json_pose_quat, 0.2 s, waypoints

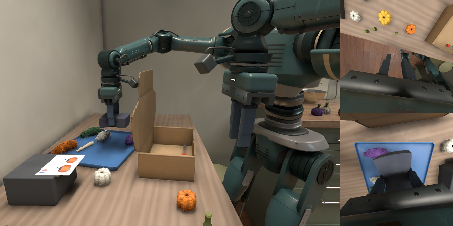R 570 -188 121, -2 0 -100, 35 94 -1, 54. L 384 247 198, 0 -1 -100, -28 -96 1, 30. Base. Camera 641 536 337, -36 -90 -26, -93 36 2
{"right": {"position": [0.570, -0.188, 0.121], "rotation": [0.011, -0.180, -0.984, 0.001], "gripper": 0.054}, "left": {"position": [0.384, 0.247, 0.198], "rotation": [0.005, 0.990, -0.141, 0.002], "gripper": 0.030}, "base": [0.000, 0.000, 0.000]}

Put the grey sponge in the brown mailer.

{"right": {"position": [0.536, -0.227, 0.133], "rotation": [0.026, -0.184, -0.983, -0.002], "gripper": 0.053}}
